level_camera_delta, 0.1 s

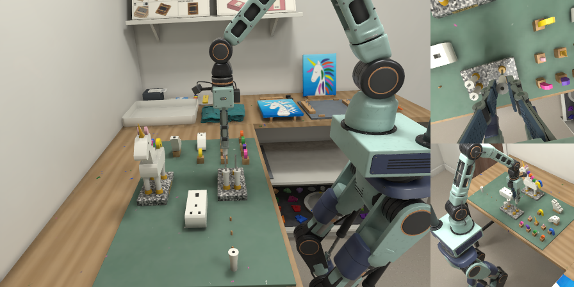R 13 391 869, 0 100 0, 1 0 100, 21. Base. Camera 547, -2 42 91, 100 4 0

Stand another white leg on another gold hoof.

R500505500500500500495
